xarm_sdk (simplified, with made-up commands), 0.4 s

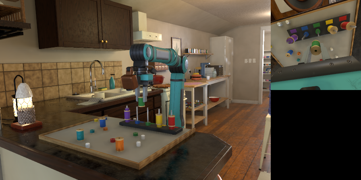R 442 251 163, 1 0 -100, -39 92 -1, 30. Camera 1010 1173 337, -50 -86 -12, -86 51 -4
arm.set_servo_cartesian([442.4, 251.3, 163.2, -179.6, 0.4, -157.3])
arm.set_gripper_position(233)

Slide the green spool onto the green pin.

arm.set_servo_cartesian([411.8, 256.4, 167.7, -179.8, 0.1, -157.3])
arm.set_gripper_position(157)
